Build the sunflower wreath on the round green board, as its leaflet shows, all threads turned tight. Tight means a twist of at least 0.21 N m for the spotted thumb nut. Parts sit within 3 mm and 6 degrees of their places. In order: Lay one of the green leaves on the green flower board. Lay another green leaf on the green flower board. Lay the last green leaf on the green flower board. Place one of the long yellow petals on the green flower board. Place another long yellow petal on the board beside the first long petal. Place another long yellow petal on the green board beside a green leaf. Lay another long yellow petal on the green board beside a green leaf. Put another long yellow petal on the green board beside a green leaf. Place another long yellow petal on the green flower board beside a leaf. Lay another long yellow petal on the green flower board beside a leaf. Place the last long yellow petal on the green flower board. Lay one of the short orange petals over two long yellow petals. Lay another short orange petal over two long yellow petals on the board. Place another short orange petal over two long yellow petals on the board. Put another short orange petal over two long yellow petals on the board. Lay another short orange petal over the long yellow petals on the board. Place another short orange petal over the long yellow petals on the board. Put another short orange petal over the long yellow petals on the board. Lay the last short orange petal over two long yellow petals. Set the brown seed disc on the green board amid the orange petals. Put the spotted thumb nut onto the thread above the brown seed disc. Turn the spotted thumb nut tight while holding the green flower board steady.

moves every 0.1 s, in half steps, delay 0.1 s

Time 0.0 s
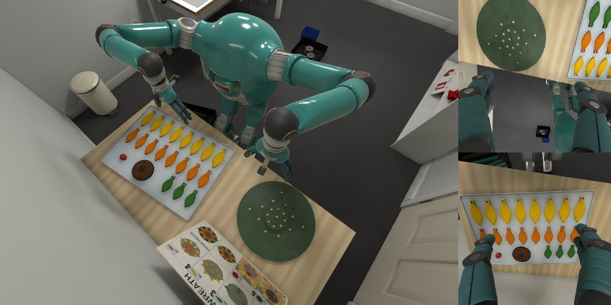C565 R432674372500600500586500449126t500425646i512574647m488574647e379629424 L518657307499600499414500551126t500575645i512426647m488426647e579620347

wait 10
R500492500e499508494 L500492500e499506494
R502474502498500502500e499516487 L502474502498500502500e501508488
R502456502e504512484 L502454502e499502485
R502446502e509500486 L503444503e493492486
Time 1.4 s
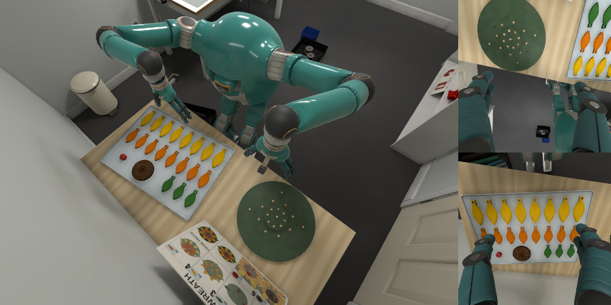C565 R432671372499600499586500449126t500425646i512574647m488574647e379631423 L518655307499600499414500551126t500575645i512426647m488426647e579621346

R500450500e512492491 L502448502498500500500e491488488
R500460500e512490494 L500458500e490484490
R498472498e513492499 L498470498502500500500e490486491
R498492498502500498500e512502501 L497492495504500499500e491492494
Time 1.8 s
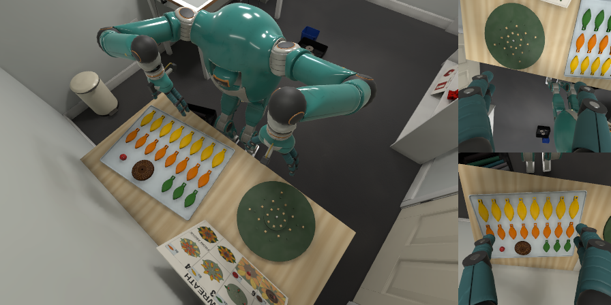C565 R432660373499600498586500449126t500425646i512574647m488574647e381629421 L519643307499600498414500551126t500575645i512426647m488426647e577619343

R498506498e507512497 L497506495e494502492
Re503514495 L497510497e497506497
hold
hold
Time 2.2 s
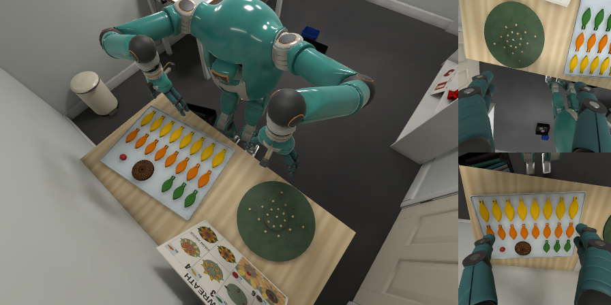C565 R432661372500600500586500449126t500425646i512574647m488574647e382632420 L518644306499600500414499551126t500575645i512426647m488426647e576619342

hold
B500501500
B501503501
B502506503
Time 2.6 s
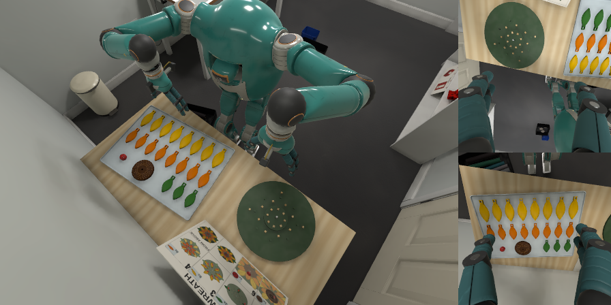C565 R432660372500600499586500449126t500425646i512574647m488574647e382631420 L518643307499600500414499551126t500575645i512426647m488426647e576619342

B503510504
B504513506
B505516507
B506519508
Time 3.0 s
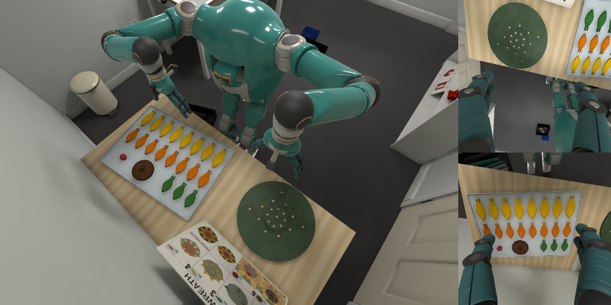C565 R436659369500600499587500450126t500425646i512574647m488574647e385631416 L523643304499600499414499550126t500575645i512426647m488426647e580618340

B507523509
B508525511
B509527512
B510530513
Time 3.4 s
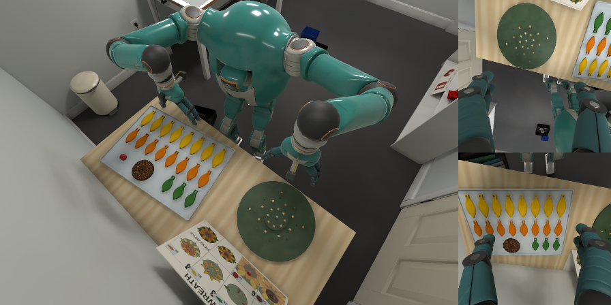C565 R445659360500600499588500453126t500425646i512574647m488574647e393631406 L534643297499600499412499548126t500575645i512426647m488426647e590618335

L500500500 B510533513
B510534514
B511535515
B512537516
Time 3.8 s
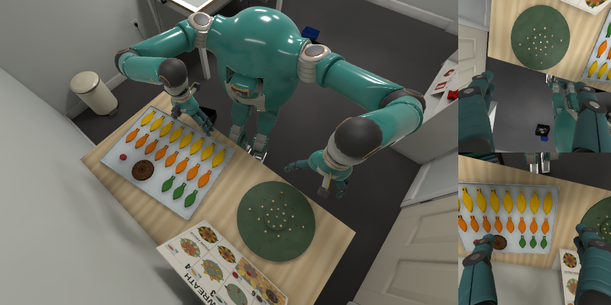C565 R458660347500600499590500456126t500425646i512574647m488574647e405631391 L549643288499600499410499544126t500575645i512426647m488426647e604619328

B512539517
B512539517
B512540517
B512540516
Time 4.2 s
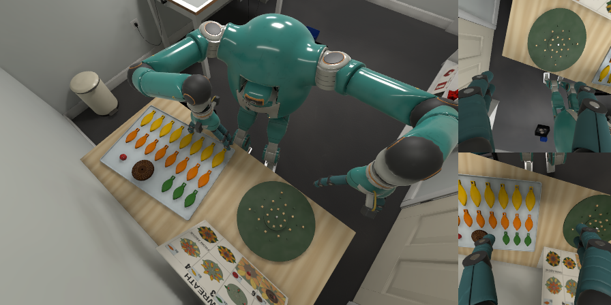C565 R475660332500600499592500461126t500425646i512574647m488574647e420631373 L569643278499600499408499540126t500575645i512426647m488426647e622619321

B512540517
B513540517
B512539517
B512538516
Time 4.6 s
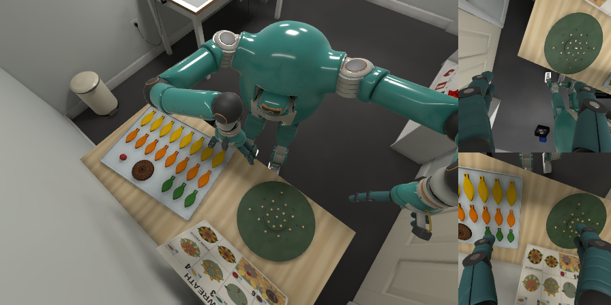C565 R494659318500600499594500465126t500425646i512574647m488574647e436631356 L590643268499600499406499535126t500575645i512426647m488426647e641618314

B511537516
B511536515
B511534514
B510532513
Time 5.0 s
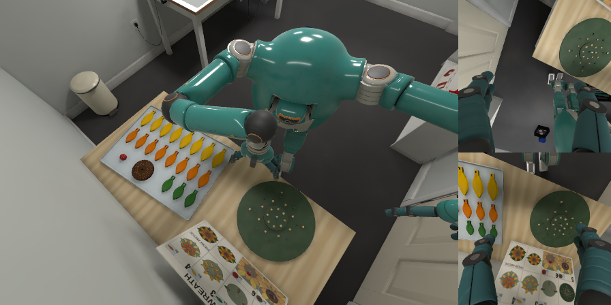C565 R512659305500600499595500470126t500425646i512574647m488574647e452631341 L611643260499600499405499531126t500575645i512426647m488426647e659618308

R498500500 B509529513
B509527512
B508525511
B507522509
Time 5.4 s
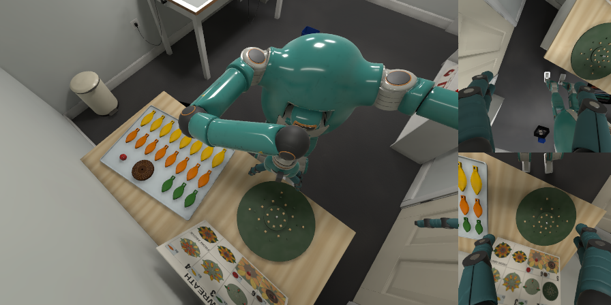C565 R527659295500600499596500473126t500425646i512574647m488574647e466631329 L627643255499600499404499527126t500575645i512426647m488426647e673618304

B506519508
B505516507
B504513506
B503510504
